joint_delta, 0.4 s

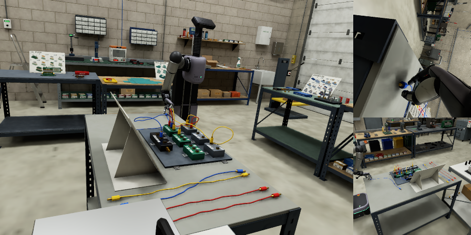R joints 111 25 -27 133 -31 86 -59, 347 -346 21, 48 -58 -66, 77 63 0, 9, tips 13 24 104, 13 54 105, 5 38 53, -8 36 47. Torso joints 828. Base. Camera 1937 -965 503, -88 39 -29, 38 92 8

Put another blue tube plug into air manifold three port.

R610446424576468478537502t500498500i500501500m500499508r500498507 B500500500
